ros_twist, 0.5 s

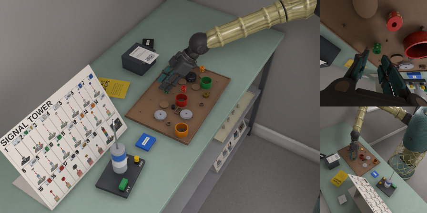R 896 -177 63, 43 43 -80, -71 71 0, 35. Base. Camera 307 757 1122, 37 -57 -74, -84 -54 0

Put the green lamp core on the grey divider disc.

twist: {linear: {x: 0.000, y: 0.000, z: -0.029}, angular: {x: 0.01, y: -0.01, z: 0.00}}
gripper: {position: 0.035}
cmd_vel: {linear: {x: 0.000, y: 0.000}, angular: {z: 0.000}}
